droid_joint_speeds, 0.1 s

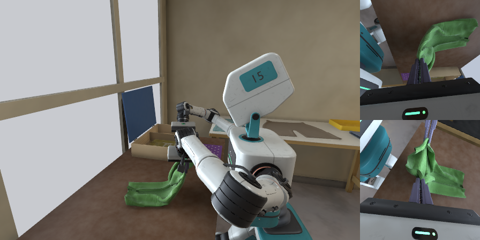R joints 106 59 -80 112 -50 81 -42, 371 -123 190, -8 59 -81, 99 16 2, 3. L joints 133 52 -106 124 -48 57 -20, 350 52 191, 7 -59 -81, 100 9 2, 4. Torso joints 203. Base. Camera 281 815 631, 11 -96 -27, -99 -12 0

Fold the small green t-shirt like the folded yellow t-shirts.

[0.01, -0.12, -0.09, -0.28, 0.04, 0.01, 0.53, 0.99, -0.02, 0.00, -0.11, -0.18, 0.08, -0.02, 0.47, 0.99, 0.000, 0.000, 0.000, 0.00]
